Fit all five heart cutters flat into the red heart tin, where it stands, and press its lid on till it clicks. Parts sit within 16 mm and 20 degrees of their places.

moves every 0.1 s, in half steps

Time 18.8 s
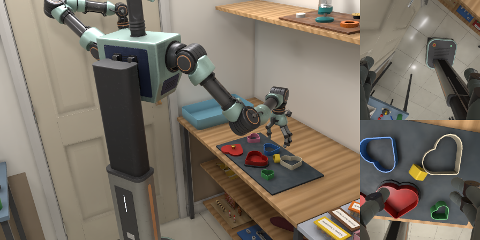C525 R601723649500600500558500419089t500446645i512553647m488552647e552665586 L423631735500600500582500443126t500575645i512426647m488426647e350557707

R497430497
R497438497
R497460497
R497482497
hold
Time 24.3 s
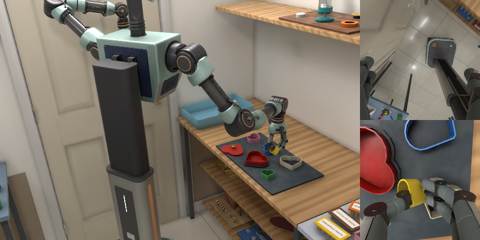C525 R601737650500600500595500530002t500491645i512510647m488509646e548669591 L423631735500600500582500443126t500575645i512426647m488426647e350557707

R539498449500536500500
R556498426500554500500m500501500
R568498413500564500500
R572500408500568500500
R562502420502560499500
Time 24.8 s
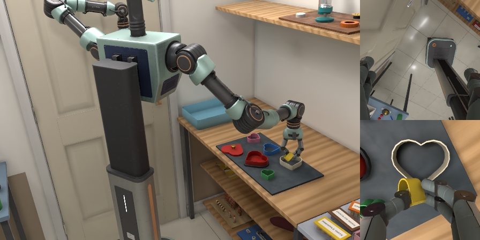C525 R616737631499600500598501482004t500489645i512510647m488510646e556660582 L423631735500600500582500443126t500575645i512426647m488426647e350557707

R549502437501546498500
R527500462501528498500
R511500484500512500500
hold
hold
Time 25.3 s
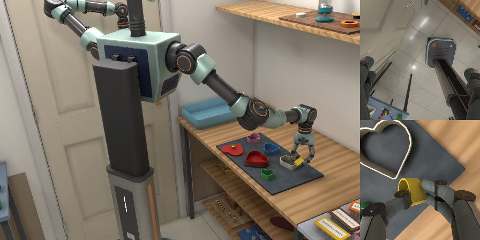C525 R623738622500600500591501459004t500489645i512510647m488510646e559657581 L423631735500600500582500443126t500575645i512426647m488426647e350557707

hold
hold
R498500499
R498506499
R498518499
R498530499
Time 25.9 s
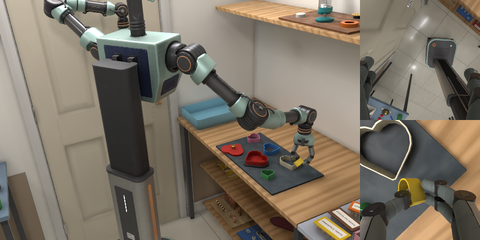C525 R623740622500600500591500460004t500489645i512510647m488510646e559658582 L423631735500600500582500443126t500575645i512426647m488426647e350557707

R498534499
R501532498
R499524498
R499512498
R498502499
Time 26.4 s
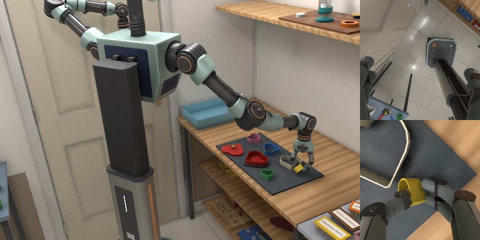C525 R623747622499600500592501460004t500489645i512510647m488510646e558660587 L423631735500600500582500443126t500575645i512426647m488426647e350557707

hold
hold
Rt500499500i500501500
Rt500495500i500505500m500505500
Rt500488501i500512501m500512501
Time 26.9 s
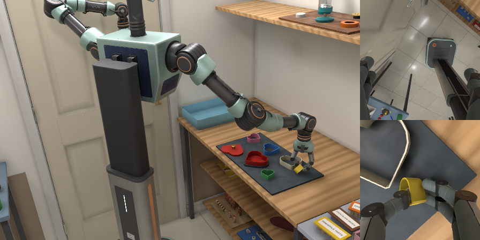C525 R623748622500600500592500460009t500486645i512513647m488512646e558660587 L423631735500600500582500443126t500575645i512426647m488426647e350557707

Rt500484500i500516500m500516500
Rt500487500i500513500m500514500
Rm500508500
Ri500504500
hold
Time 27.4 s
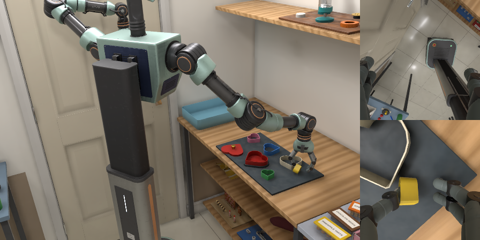C525 R623748622500600500592500460039t500471645i512527647m488527647e558660587 L423631735500600500582500443126t500575645i512426647m488426647e350557707

hold
R498494499
R498486499
R499468498
R499452498
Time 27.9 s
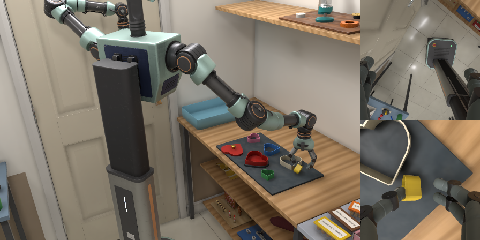C525 R624743622500600500591500460039t500471645i512528647m488527647e558659585 L423631735500600500582500443126t500575645i512426647m488426647e350557707

R499444498
R498446499
R498462499
R498480499
R498490499
